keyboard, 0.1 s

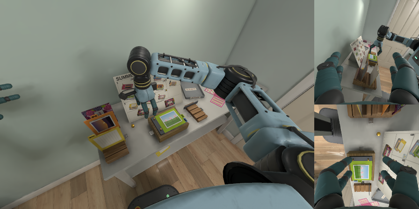R -48 390 322, 2 100 2, -48 -1 88, 67, tips 19 -40 131, 19 43 131, -19 43 131, -19 -44 131. L -428 227 213, 83 15 53, 55 -26 -79, 112, tips 19 66 131, 19 -66 131, -19 -66 131, -19 66 131. Base. Head -20 49. Camera 590, 0 75 66, 100 0 0

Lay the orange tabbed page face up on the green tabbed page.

R> a10 r15 w1 k1 j2 x22 thumb 0 4 0 index 0 -3 0 middle 0 -3 0 ring 0 3 0
